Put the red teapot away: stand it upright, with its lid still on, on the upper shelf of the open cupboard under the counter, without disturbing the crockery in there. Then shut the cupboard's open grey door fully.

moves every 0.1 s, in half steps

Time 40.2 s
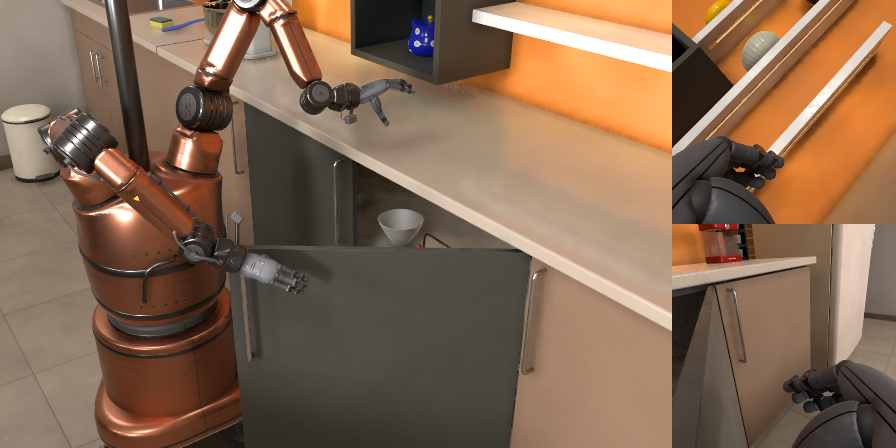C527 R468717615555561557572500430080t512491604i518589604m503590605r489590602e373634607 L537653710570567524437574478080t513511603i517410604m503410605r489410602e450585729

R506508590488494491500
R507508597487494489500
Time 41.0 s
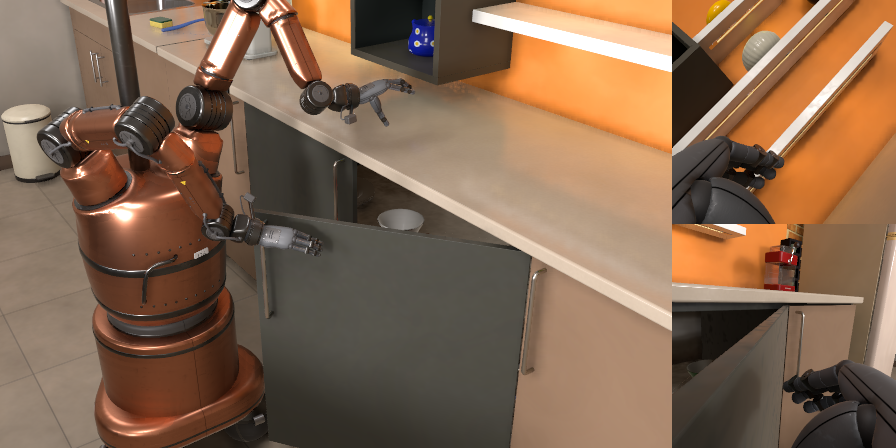C527 R476721659557564551578476442080t513489603i518589604m503590605r489590602e398633626 L536653710570567524437574477080t513511603i517411604m503410605r489410602e450585729

R537506597486492491500
R540508595488492491500
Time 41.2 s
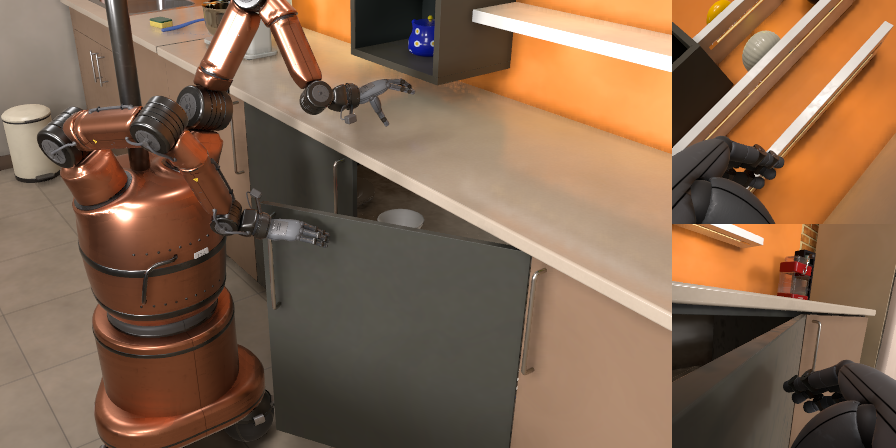C527 R480722669558565549579471446080t513489603i518589604m503590605r489590602e404635633 L536653710570567524437574477080t513511603i517411604m503410605r489410602e450585729

R544508594486492491500
R548508592486490491500
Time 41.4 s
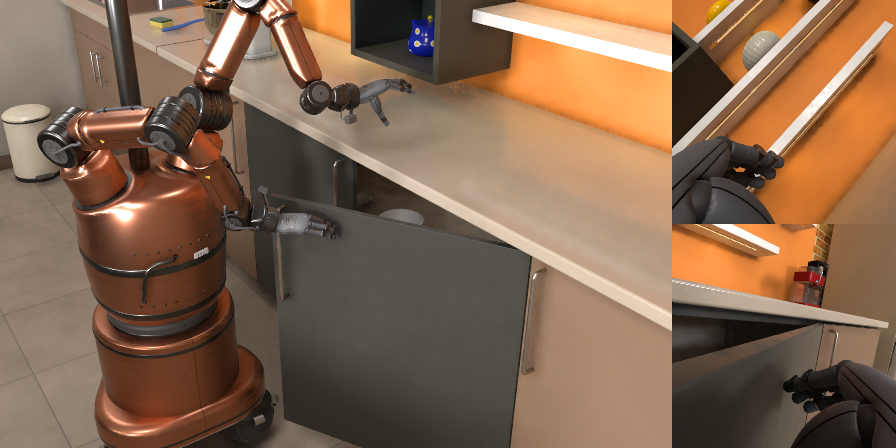C527 R485723679559565548579465450080t513489603i518589604m503590605r489590602e409637640 L536653710570567524437574477080t513511603i517411604m503410605r489410602e450585729

R551508589484490489500
R554510587483490490500t500501500
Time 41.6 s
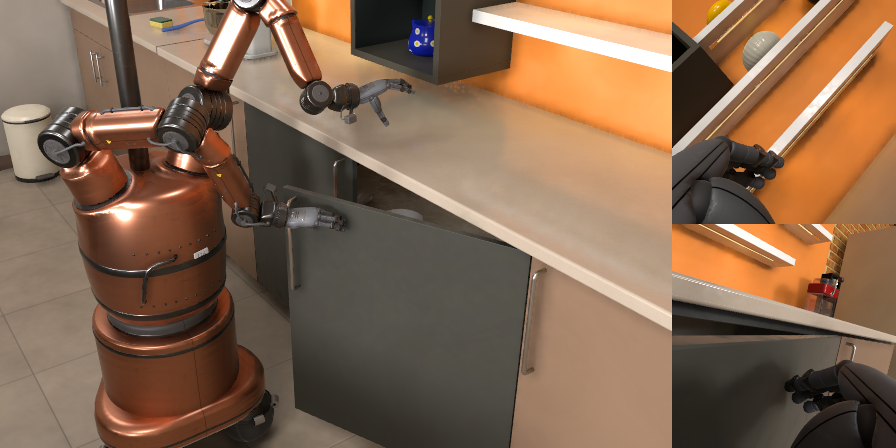C527 R491724689559566546580460455080t513489603i517590604m503590605r489590602e413640647 L536653710570567524437574477080t513511603i517411604m503410605r489410602e450585729

R556510586483488490500e532526581
R557508580483488490500
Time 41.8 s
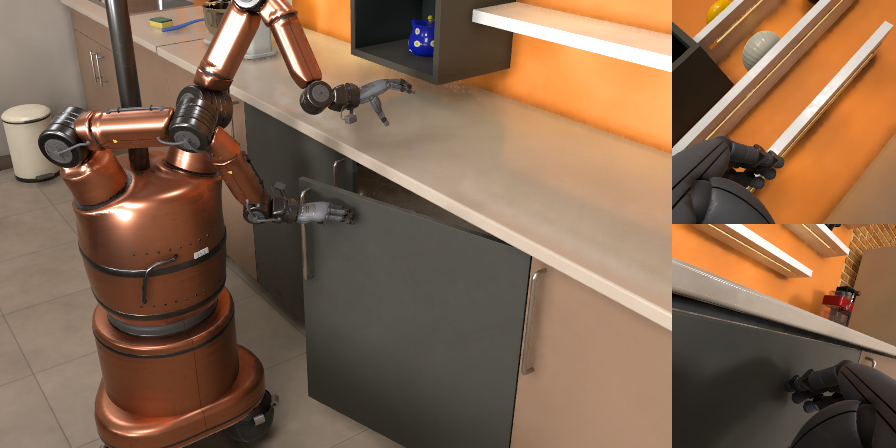C527 R497726698559567545580454462080t513489603i517590604m503590605r489590602e417643656 L537653710570567524437574477080t513511603i517411604m503410605r489410602e450585729

R554506570484490492500
R551506559485492493500
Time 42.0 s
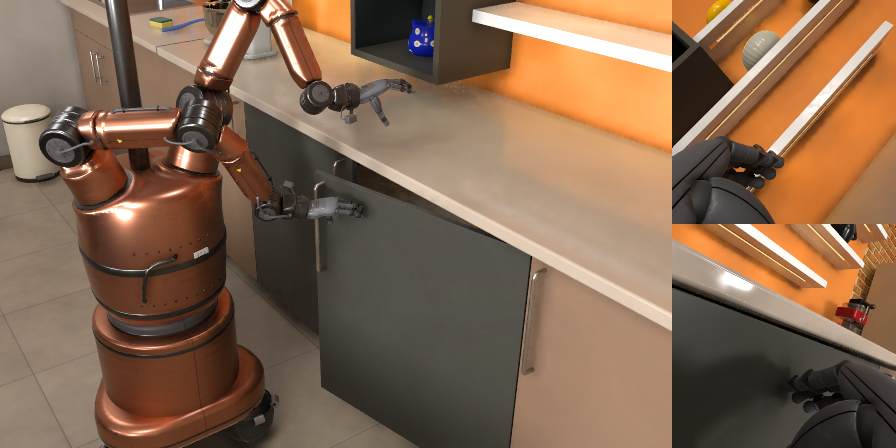C527 R502726703560567543580451466080t513489603i518589604m503590605r489590602e419647663 L537653710570567524437574477080t513511603i517411604m503410605r489410602e450585729

R548506552488494494500
R544506547490494493500
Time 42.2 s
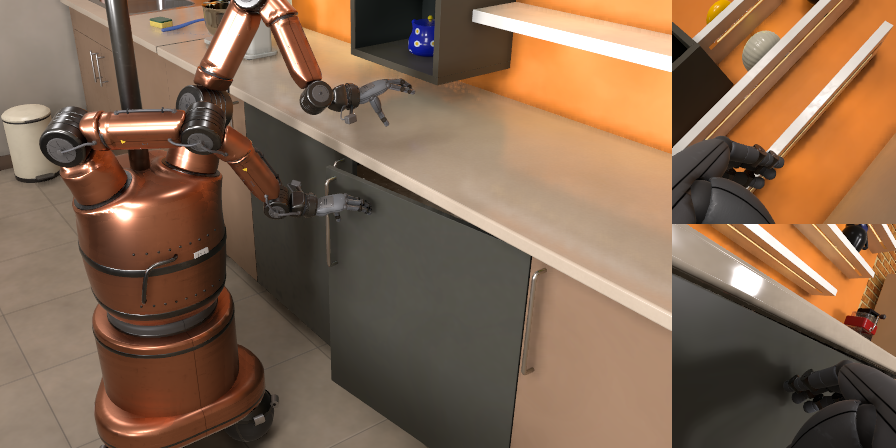C527 R508727710560568542580447471080t513490603i518589604m503590605r489590602e421650669 L537653710570567524437574477080t513511603i517411604m503410605r489410602e450585729

R537504540491494494500
R531502532492494496500
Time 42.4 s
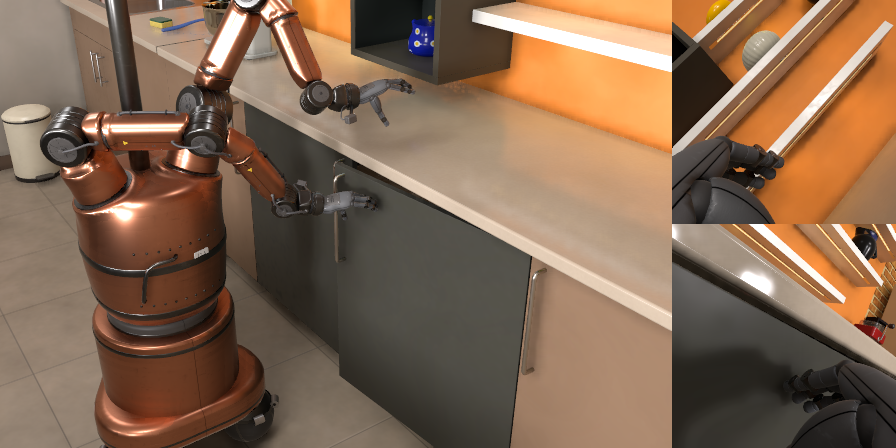C527 R511728713561568541579445474080t513489603i518589604m503590605r489590602e421654673 L537653710570567524437574477080t513511603i517411604m503410605r489410602e450585729

R529502526493496498500
R525502524493496498500
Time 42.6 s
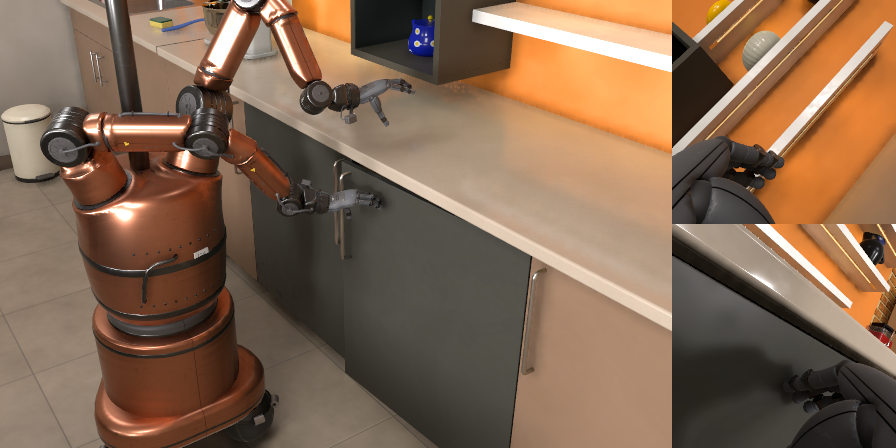C527 R515728717561569540579443478080t513489603i518589604m503590605r489590602e421656676 L537653710570567524437574477080t513511603i517411604m503410605r489410602e450585729

R521502519495496496500
R519502516496498498500
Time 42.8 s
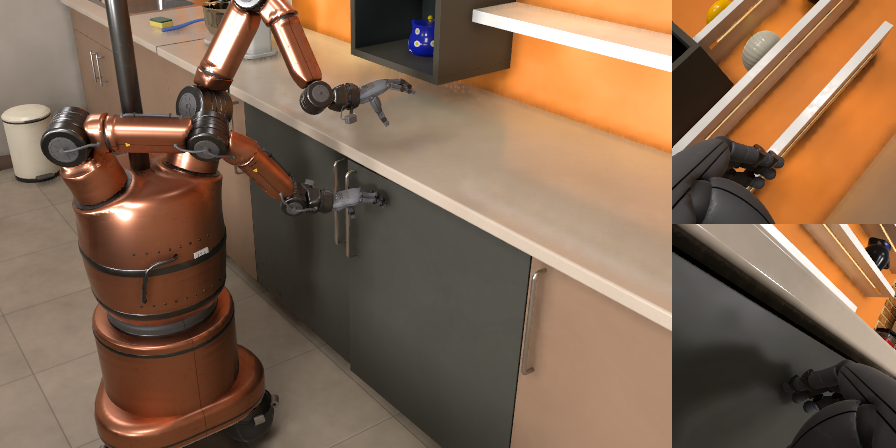C527 R517729719561569540579442480080t513489603i518589604m503590605r489590602e421659679 L537653710570567524437574477080t513511603i517410604m503410605r489410602e450585729

R518502514496498498500
R515500514496498498500
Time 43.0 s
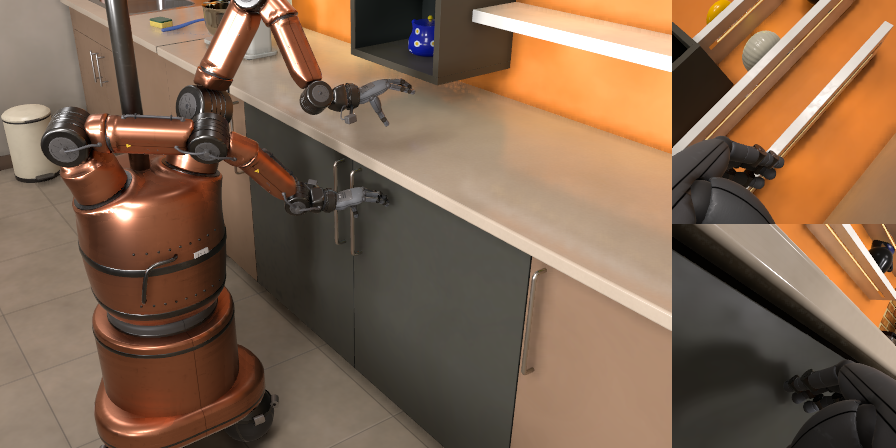C527 R519729720561569539579441481080t513489603i518589604m503590605r489590602e421661681 L537653710570567524437574477080t513511603i517411604m503410605r489410602e450585729

R509500508
hold
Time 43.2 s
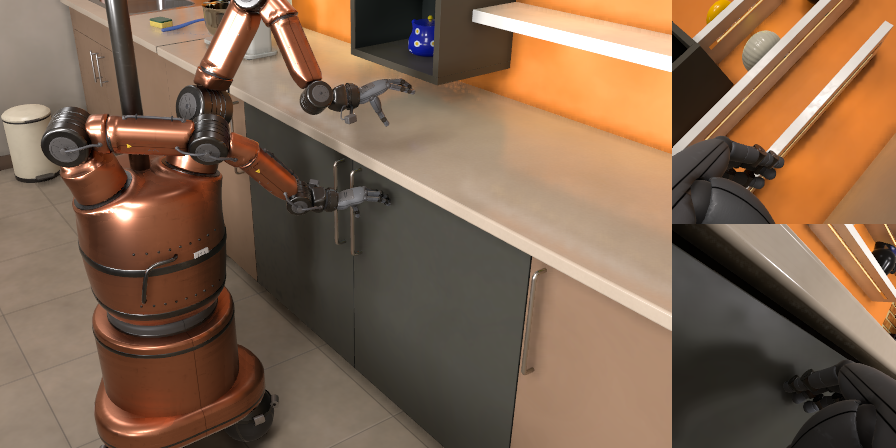C527 R520729721561569539579441482080t513489603i518589604m503590605r489590602e421662682 L537653710570567524437574477080t513511603i517411604m503410605r489410602e450585729

hold
R500500500
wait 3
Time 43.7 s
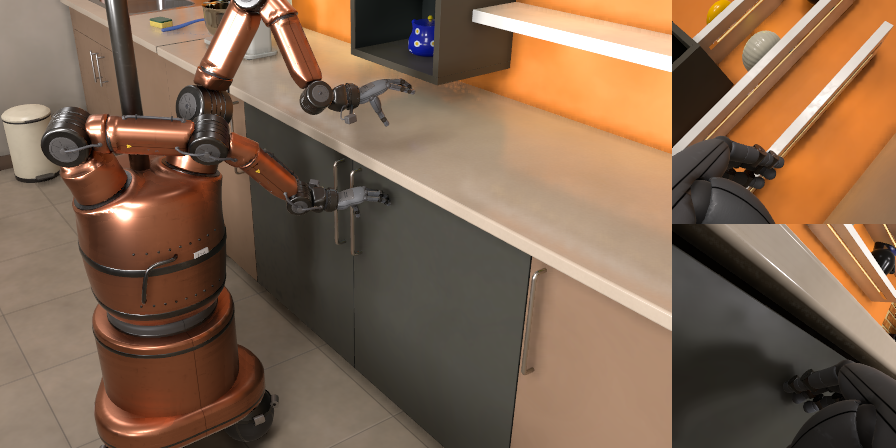C527 R520729721561569539579441482080t513490603i518589604m503590605r489590602e421662682 L537653710570567524437574477080t513511603i517411604m503410605r489410602e450585729

R486496488
R468490474
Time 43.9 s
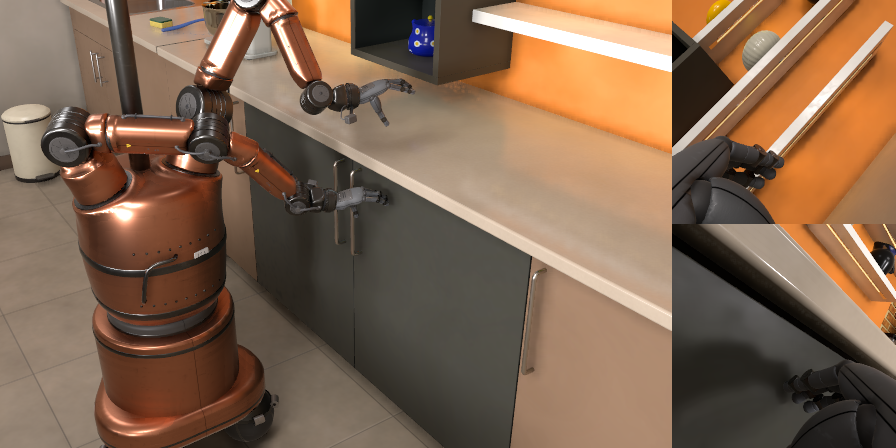C527 R518728719561569539579441482080t513490603i518589604m503590605r489590602e421661681 L537653710570567524437574477080t513511603i517411604m503410605r489410602e450585729

R454484457
R442482448
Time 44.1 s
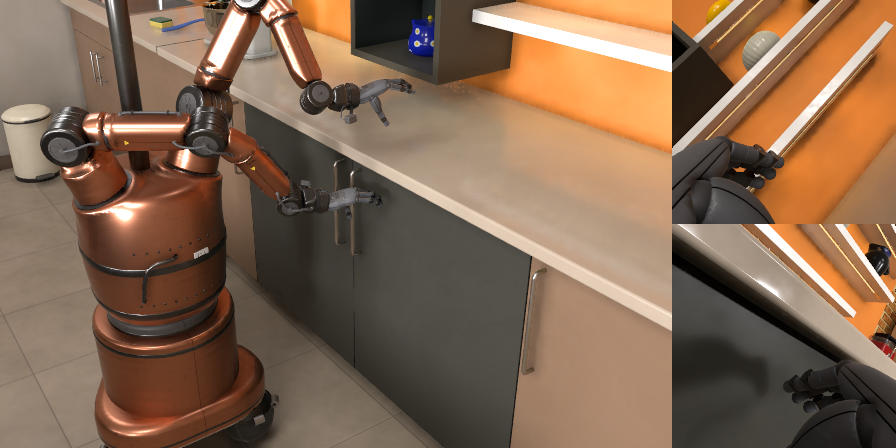C527 R513727714561569538579441482080t513490603i518589604m503590605r489590602e421655676 L537653710570567524437574477080t513511603i517411604m503410605r489410602e450585729

R436480443
R437482445
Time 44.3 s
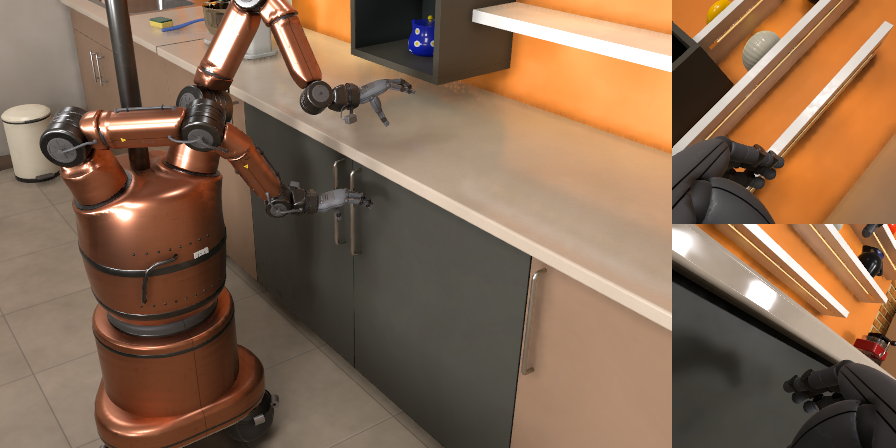C527 R506725708561569538579441482080t513490603i518589604m503590605r489590602e420649670 L537653710570567524437574477080t513511603i517411604m503410605r489410602e450585729

R450486455
R465490469
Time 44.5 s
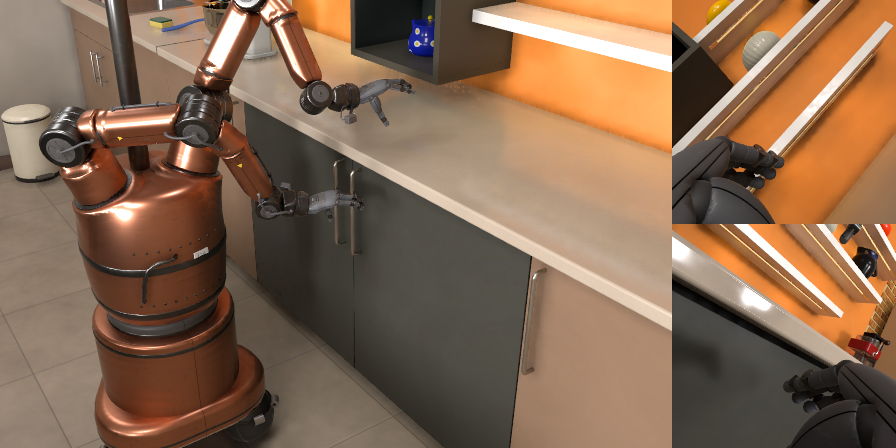C527 R501723704561569539579441482080t513490603i518589604m503590605r489590602e419644665 L536653710570567524437574477080t513511603i517411604m503410605r489410602e450585729

R481494484
hold
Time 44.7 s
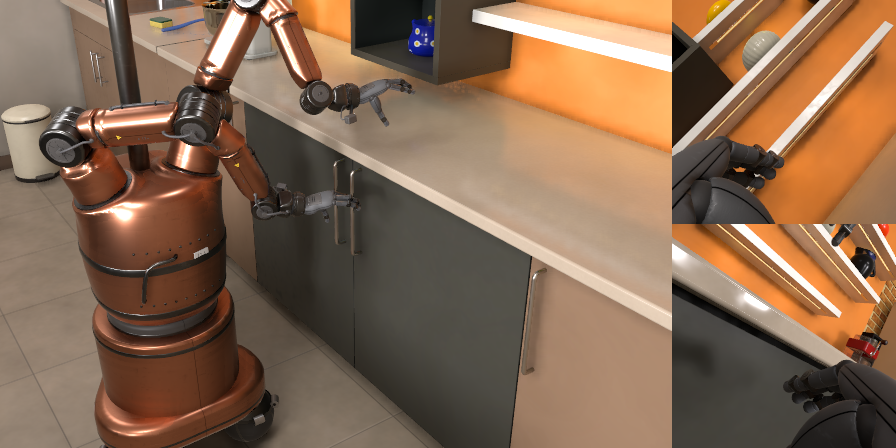C527 R499723703561569539579441482080t513490603i518589604m503590605r489590602e419643663 L537653710570567524437574477080t513511603i517411604m503410605r489410602e450585729

hold
hold
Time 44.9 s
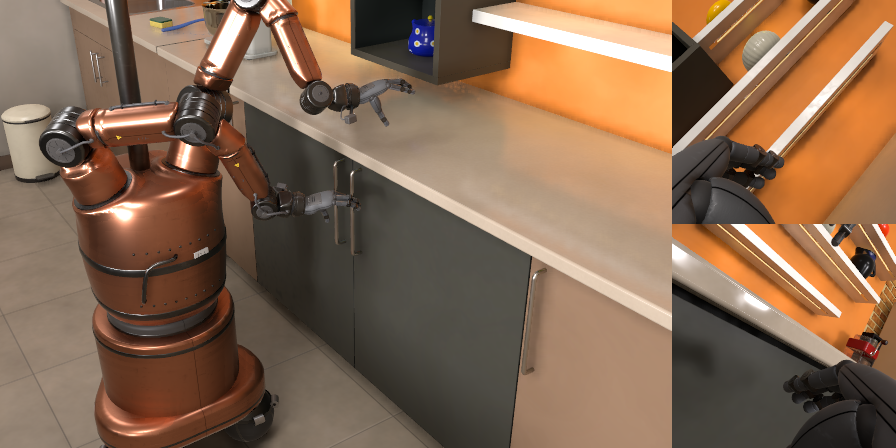C527 R499723703561569539579441482080t513490603i518589604m503590605r489590602e419643663 L537653710570567524437574477080t513511603i517411604m503410605r489410602e450585729

hold
hold
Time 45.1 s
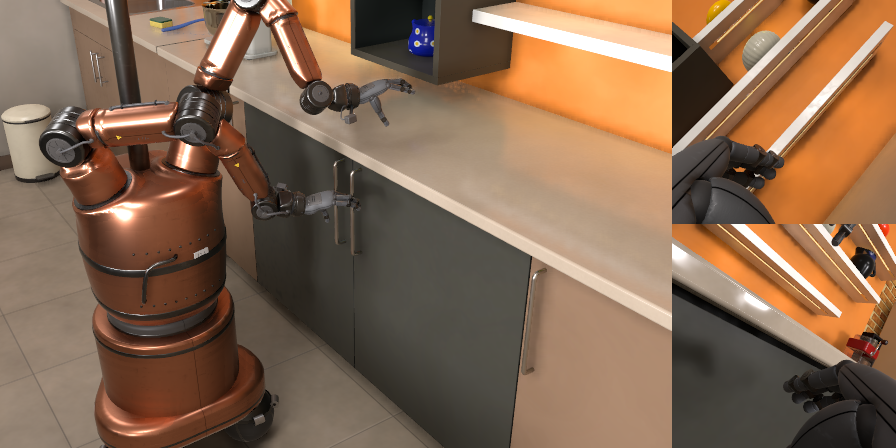C527 R499723703561569539579441482080t513490603i518589604m503590605r489590602e419643663 L537653710570567524437574477080t513511603i517411604m503410605r489410602e450585729

hold
hold
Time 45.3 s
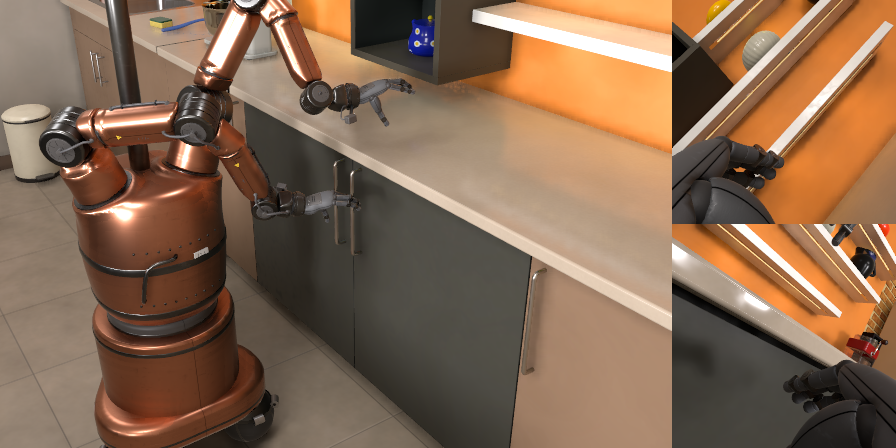C527 R499723703561569539579441482080t513490603i518589604m503590605r489590602e419643663 L537653710570567524437574477080t513511603i517411604m503410605r489410602e450585729

hold
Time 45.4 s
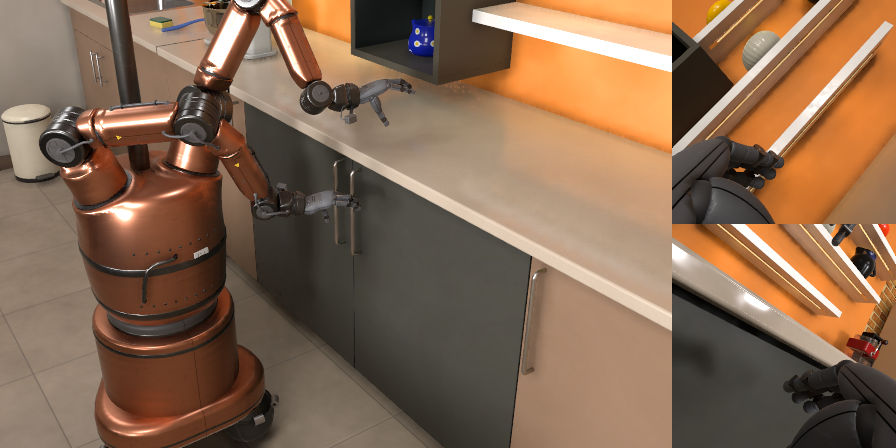C527 R499723703561569539579441482080t513490603i518589604m503590605r489590602e419643663 L537653710570567524437574477080t513511603i517411604m503410605r489410602e450585729

hold
hold
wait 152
done
